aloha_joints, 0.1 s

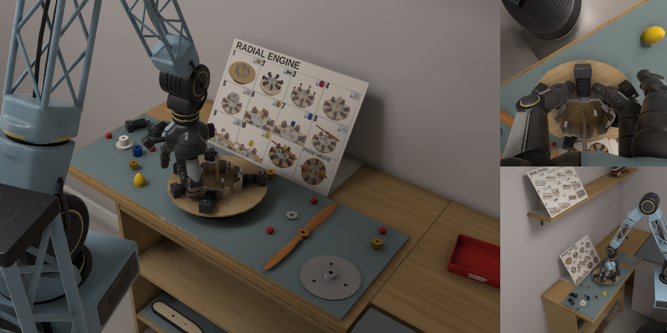R joints 11 20 0 134 3 27 -53, 500 -77 980, -1 3 -100, 77 64 1, 30, tips 0 -28 176, 30 98 174, 0 26 178, -30 99 174. Torso joints 559. Base. Camera -526 -553 1844, 77 24 -59, 31 -95 1
[0.194, 0.350, 0.007, 2.342, 0.048, 0.466, -0.920, 0.20, 0.000, -0.028, 0.176, 0.030, 0.098, 0.174, 0.000, 0.026, 0.178, -0.030, 0.099, 0.174, 0.559, 0.000, 0.000, 0.000]

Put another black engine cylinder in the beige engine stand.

[0.194, 0.320, 0.006, 2.339, 0.046, 0.497, -0.918, 0.22, 0.000, -0.029, 0.176, 0.030, 0.113, 0.165, 0.000, 0.028, 0.178, -0.030, 0.115, 0.164, 0.560, 0.000, 0.000, 0.000]
